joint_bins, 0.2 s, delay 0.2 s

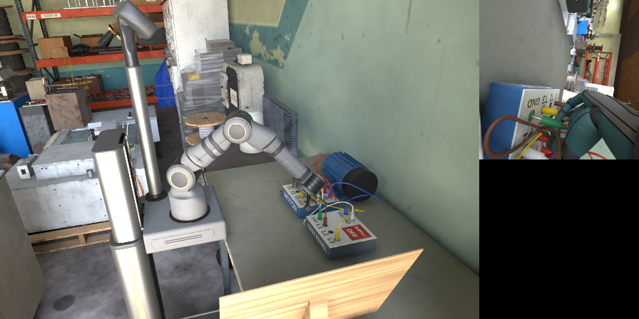R joints 23 43 4 95 -118 -72 -14, 524 11 92, 62 41 -67, -51 86 5, 2, tips 14 28 90, 17 46 92, 6 38 52. Torso joints 587. Base. Camera 39 -1062 764, 18 89 -41, 97 -23 -6

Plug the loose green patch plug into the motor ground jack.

129 128 127 129 128 127 126 0 128 128 128 128 128 128 128 128 128 128 128 128 128
